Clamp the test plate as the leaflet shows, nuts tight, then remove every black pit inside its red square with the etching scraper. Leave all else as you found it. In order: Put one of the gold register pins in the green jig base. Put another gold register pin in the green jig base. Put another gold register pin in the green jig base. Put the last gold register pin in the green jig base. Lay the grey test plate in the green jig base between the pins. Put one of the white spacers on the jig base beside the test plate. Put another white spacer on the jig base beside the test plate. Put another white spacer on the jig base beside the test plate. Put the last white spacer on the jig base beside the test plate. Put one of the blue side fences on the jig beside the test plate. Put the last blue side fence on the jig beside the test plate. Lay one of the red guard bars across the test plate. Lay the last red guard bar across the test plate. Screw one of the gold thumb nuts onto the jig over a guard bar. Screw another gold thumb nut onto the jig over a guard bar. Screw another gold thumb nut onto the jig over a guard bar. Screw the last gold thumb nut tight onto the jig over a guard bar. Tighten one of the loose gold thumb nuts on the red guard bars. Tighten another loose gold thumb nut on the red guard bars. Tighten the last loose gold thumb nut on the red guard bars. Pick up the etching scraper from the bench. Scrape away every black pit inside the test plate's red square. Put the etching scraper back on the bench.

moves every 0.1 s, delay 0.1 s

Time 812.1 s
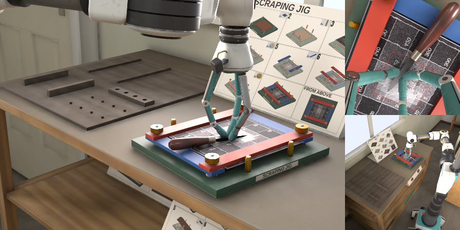C521 R531616517497600499457499590005t500488699i502506698m493505698e494529435

R464502549499445500500
R452502556499436500500
R476502525500471500500
R510502487500517500500
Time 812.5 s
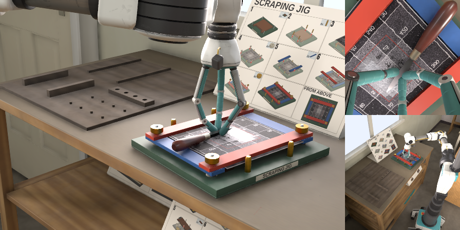C521 R520616531499600497416500555005t500487699i502504698m493504698e498533444

R536502452501555500500
R539502439500564501500
R517502470500529501500
R491502514500483500500e505501512
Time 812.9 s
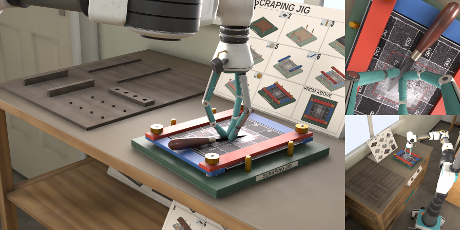C521 R531616517497600499457500590005t500488699i502506698m493505698e494530435

R463502549500445500500e512509534
R452502556499436499500e512511537
R476502525499471500500
R510502487500517500500
